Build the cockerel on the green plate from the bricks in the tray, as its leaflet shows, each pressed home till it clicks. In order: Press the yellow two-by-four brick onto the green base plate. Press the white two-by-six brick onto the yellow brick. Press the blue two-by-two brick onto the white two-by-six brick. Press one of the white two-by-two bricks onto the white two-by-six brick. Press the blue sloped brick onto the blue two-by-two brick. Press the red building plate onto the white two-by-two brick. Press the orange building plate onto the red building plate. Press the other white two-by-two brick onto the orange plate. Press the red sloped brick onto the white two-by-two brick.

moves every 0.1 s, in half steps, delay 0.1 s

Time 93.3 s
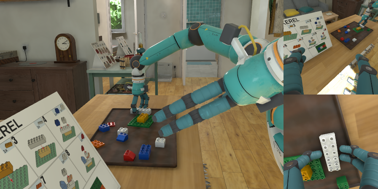C516 R489602544500600500543500590037t500472630i512527630m488527630e554513524 L516536352443558559573502568126t500575645i512426647m488426647e570555269

Rt500503500i500495500m500495500
Ri500495500m500495500
Rt500497499i500495500m500501500
Ri500495501m500501500
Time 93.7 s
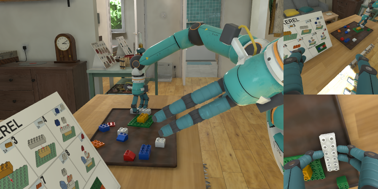C516 R489602544500600500543500590030t500475630i512521630m488523631e554513524 L516536352443558559573502568126t500575645i512426647m488426647e570555269

Rt500503499i500499500m500497499
Rt500510496i500496497m500492497
Rt500515494i500493495m500488495
R500490500t500514494i500491495m500489495
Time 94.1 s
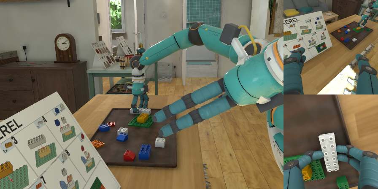C516 R489602544500600500543500590028t500476629i512519630m488521630e554513524 L516536352443558559573502568126t500575645i512426647m488426647e570555269

R501468497500502500500t500514494i500489496m500488496
R500452493500512500500
R503452486500524500500i500489495
R504460481500532500500
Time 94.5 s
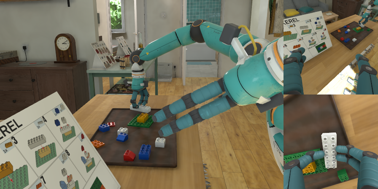C516 R489595543500600500549500587025t500477630i512519630m488519630e555510524 L516536352443558559573502568126t500575645i512426647m488426647e570555269

R503466476500536500500
R505474475500538500500
R506480477500538500500
R504482478500538500500
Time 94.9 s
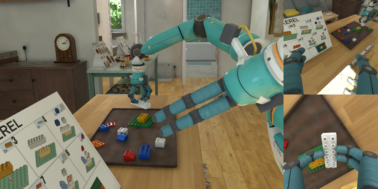C516 R490588538500600500570500571025t500477630i512519630m488519630e558505523 L516536352444558559573502568126t500575645i512426647m488426647e570555269

R503484476500538500500
R505486475500538500500
R505490475500538500500
R505492475500538500500
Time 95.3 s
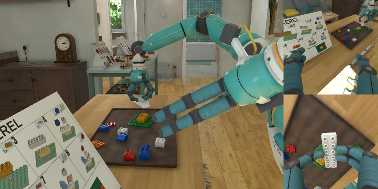C516 R491585533500600500587500549025t500477630i512519630m488519630e560502523 L516536352444558559573502568126t500575645i512426647m488426647e570555269

R504492478500538500500
R504494478500538500500
R503496476500538500500
R505498475500540500500
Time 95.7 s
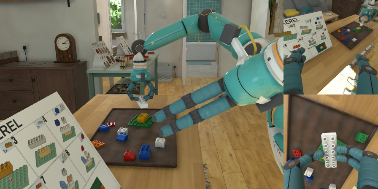C516 R491583528500600500598500522025t500477630i512519630m488519630e562500523 L516536352443558559573502568126t500575645i512426647m488426647e570555269

R505500475500540500500
R505504475500538500500
R503506476500538500500
R504512478500538500500
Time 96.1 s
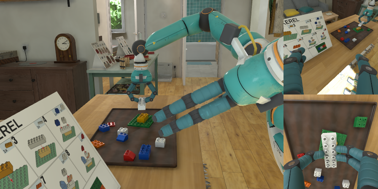C516 R492584522500600500600500493025t500477630i512519630m488519630e562499522 L516536352443558559573502568126t500575645i512426647m488426647e570555269

R504518478500536500500
R504526481500530500500
R503534486500522500500
R502534492500512500500
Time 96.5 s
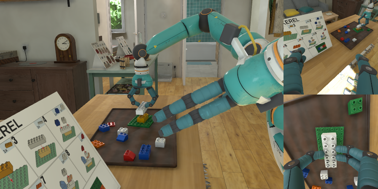C516 R493588518500600500595500469025t500477630i512519630m488519630e562500522 L516536352443558559573502568126t500575645i512426647m488426647e570555269

R499522496
R500510500
R501504502
hold
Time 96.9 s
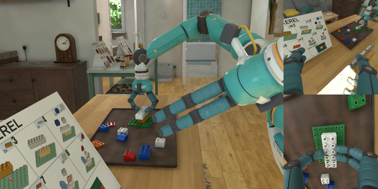C516 R493592517500600500594500465025t500477630i512519630m488519630e560502523 L516536352443558559573502568126t500575645i512426647m488426647e570555269

hold
R500502500500502500500
hold
R500500500500500500500
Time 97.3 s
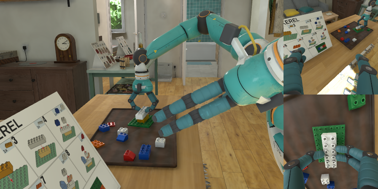C516 R493592517500600500594500465025t500477630i512519630m488519630e560502523 L516536352443558559573502568126t500575645i512426647m488426647e570555269

hold
hold
R501500502493498505500
R501500502488496508500
R501500502
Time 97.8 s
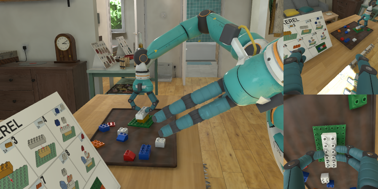C516 R493592517498600497594501466025t500477630i512519630m488519630e561501523 L516536352444558559573502568126t500575645i512426647m488426647e570555269

R500502500
R500504500
hold
R500502500
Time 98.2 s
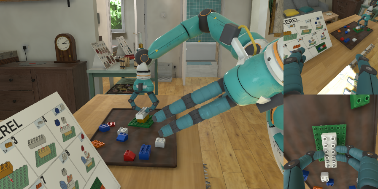C516 R493593517496600495594502467025t500477630i512519630m488519630e562500523 L516536352443558559573502568126t500575645i512426647m488426647e570555269

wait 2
R500510500
R500516500501500502500
R502524499
R502530499
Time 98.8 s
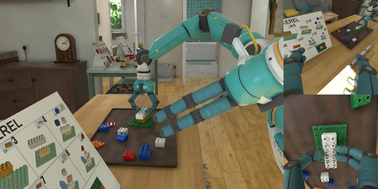C516 R493593518495600496594503467025t500477629i512519630m488519630e562500523 L516536352443558559573502568126t500575645i512426647m488426647e570555269

R502536499501500497500
R502536499
R503536498
R502534499
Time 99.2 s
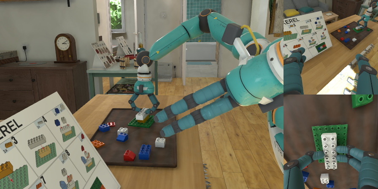C516 R493595517494600496594504467026t500477628i512520628m488520628e561501523 L517536352443558559573502568126t500575645i512426647m488426647e570555269

R502524499498500497500
R500514500
R500504500498500497500
R500498500
